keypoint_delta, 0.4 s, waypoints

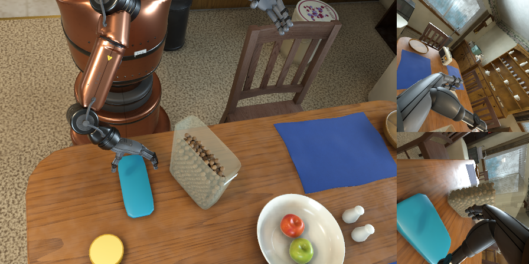R -39 898 459, 17 90 -39, 97 -8 23, 81, tips 12 -18 99, 17 97 99, 3 98 101, -11 98 97. L 236 455 627, -1 -4 -100, -93 -38 2, 81, tips 13 10 103, 18 -89 104, 3 -89 105, -11 -90 102. Camera 1747, 13 82 55, 99 -16 0

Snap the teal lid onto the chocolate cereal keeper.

R512510503489490488488507498t500500500i500500500m500499500r500501500 L500500500
